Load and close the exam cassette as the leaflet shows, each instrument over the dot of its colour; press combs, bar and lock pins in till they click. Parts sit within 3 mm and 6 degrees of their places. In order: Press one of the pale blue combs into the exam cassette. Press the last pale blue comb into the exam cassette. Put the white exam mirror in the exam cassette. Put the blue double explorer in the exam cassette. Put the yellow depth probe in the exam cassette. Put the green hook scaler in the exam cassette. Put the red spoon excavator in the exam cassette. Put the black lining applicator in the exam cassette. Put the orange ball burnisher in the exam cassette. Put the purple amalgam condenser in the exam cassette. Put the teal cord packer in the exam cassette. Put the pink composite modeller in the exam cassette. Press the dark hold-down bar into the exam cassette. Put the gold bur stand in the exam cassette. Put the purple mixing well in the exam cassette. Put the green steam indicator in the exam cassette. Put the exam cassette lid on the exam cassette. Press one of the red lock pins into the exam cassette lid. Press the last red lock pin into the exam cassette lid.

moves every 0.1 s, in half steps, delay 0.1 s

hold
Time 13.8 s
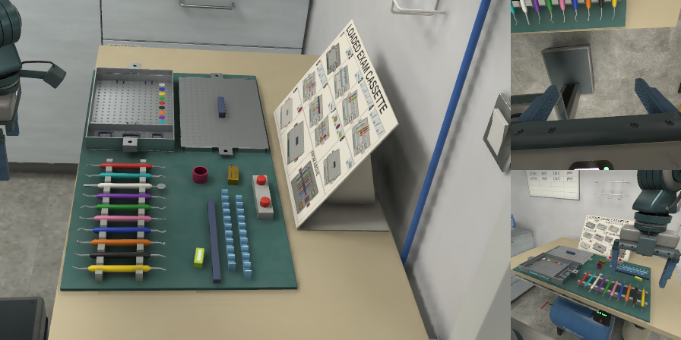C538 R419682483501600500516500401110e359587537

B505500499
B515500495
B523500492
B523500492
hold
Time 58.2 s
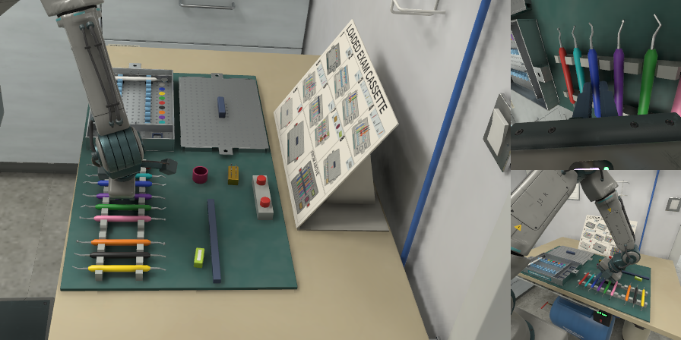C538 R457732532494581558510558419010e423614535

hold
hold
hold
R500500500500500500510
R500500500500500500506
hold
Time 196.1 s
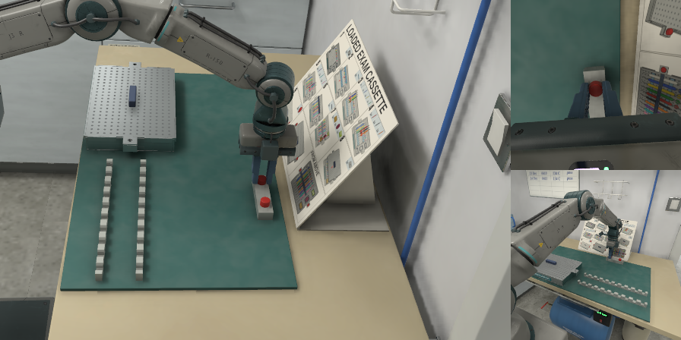C538 R527730543500600500599500513018e444644547

R496444500
R475426506
R448428515
R420444523
R399466529
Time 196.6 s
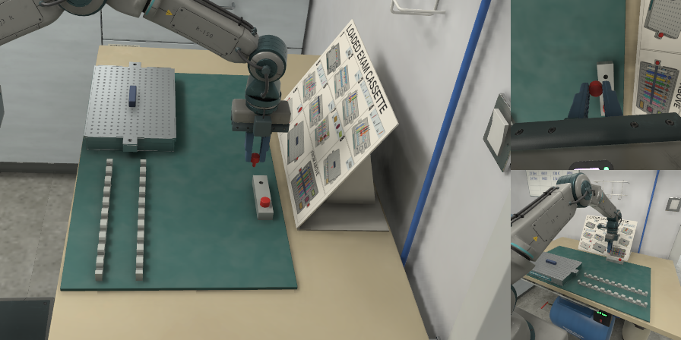C538 R520716545501600500599499512018e438633548

R388486530500500500500
R387494532
R387498532
R387498532
R386500529499500502500
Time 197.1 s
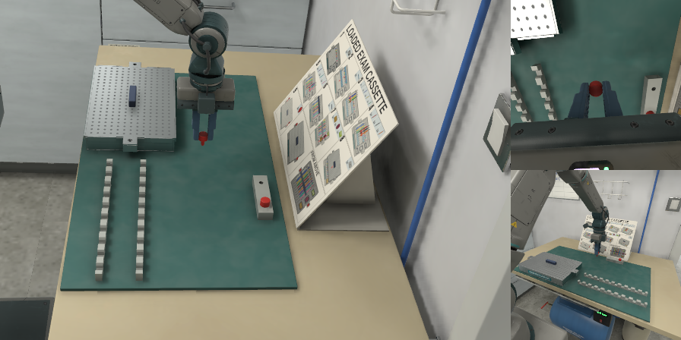C538 R494713552501600500599499512018e418610552

R389500528
R393504528e432460512
R401508526
R415514524
R431520518
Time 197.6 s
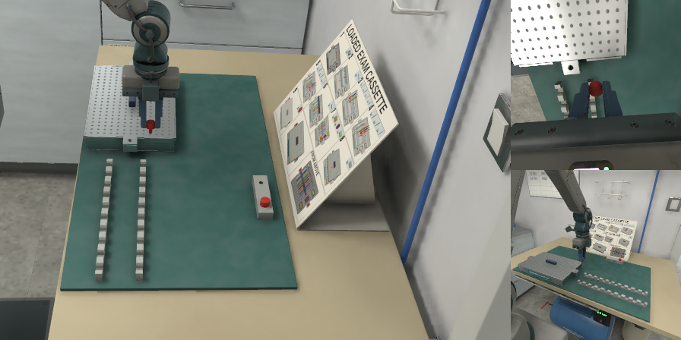C538 R464714561501600500599499512018e400598555

R454526513
R471530508
R488520503
R496508500
hold
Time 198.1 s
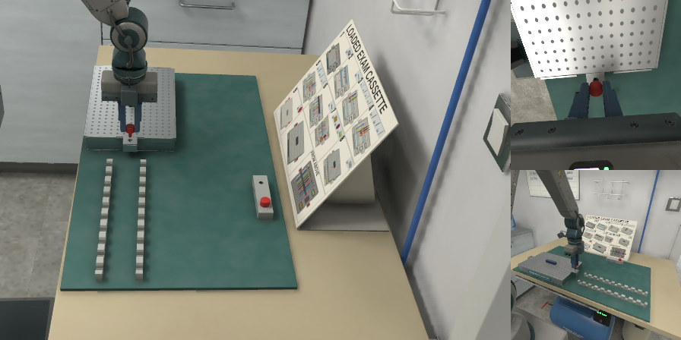C538 R455720563501600500599499512018e397596555

hold
R500508500
R500514500
R500516500
R501512498
R501510498
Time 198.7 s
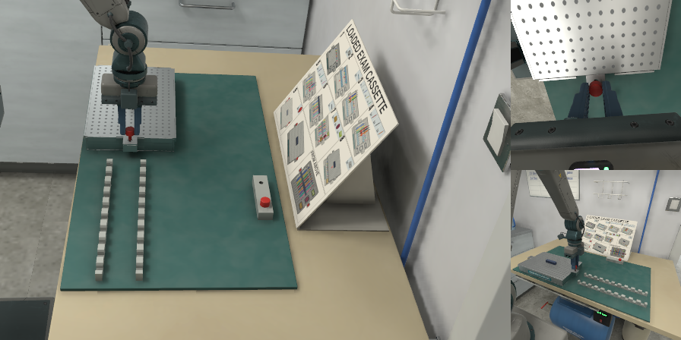C538 R455722563500600500599500512018e398597556

R500508500
hold
hold
hold
R500512500
R500520500
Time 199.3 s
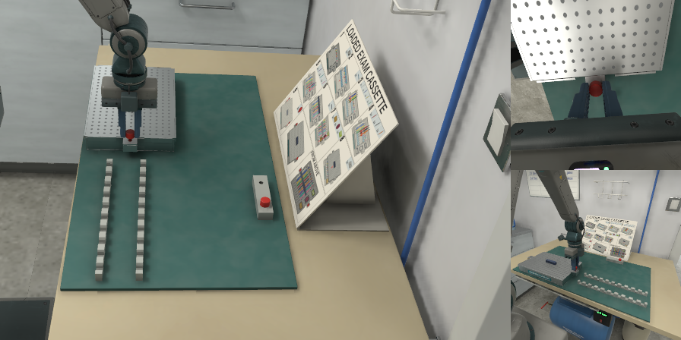C538 R455723563501600500599499512018e399598556

R500524500
R500522500
hold
hold
R499510502
